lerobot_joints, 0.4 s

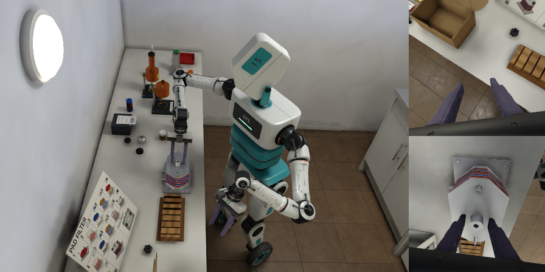R joints 70 65 -81 128 73 -65 12, 414 -174 127, 25 32 -91, -79 62 0, 50. L joints 50 52 -37 116 55 -102 50, 509 301 204, 41 5 -91, 13 -99 0, 60. Torso joints 401. Base. Camera 1138 945 1553, -46 -58 -68, -82 56 7
{"right_j1.pos": 70.5, "right_j2.pos": 64.7, "right_j3.pos": -81.1, "right_j4.pos": 127.6, "right_j5.pos": 73.2, "right_j6.pos": -64.5, "right_j7.pos": 11.8, "right_grip.pos": 39, "left_j1.pos": 49.9, "left_j2.pos": 52.3, "left_j3.pos": -36.6, "left_j4.pos": 115.9, "left_j5.pos": 55.5, "left_j6.pos": -102.1, "left_j7.pos": 49.6, "left_grip.pos": 47, "t1.pos": 400.9, "forward.pos": 0.0, "left.pos": 0.0, "turn_left.pos": 0.0}

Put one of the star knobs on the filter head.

{"right_j1.pos": 72.6, "right_j2.pos": 67.7, "right_j3.pos": -79.0, "right_j4.pos": 129.1, "right_j5.pos": 77.9, "right_j6.pos": -66.5, "right_j7.pos": 9.6, "right_grip.pos": 39, "left_j1.pos": 50.0, "left_j2.pos": 52.3, "left_j3.pos": -36.6, "left_j4.pos": 116.0, "left_j5.pos": 55.5, "left_j6.pos": -102.1, "left_j7.pos": 49.6, "left_grip.pos": 47, "t1.pos": 400.8, "forward.pos": 0.0, "left.pos": -0.1, "turn_left.pos": 0.0}
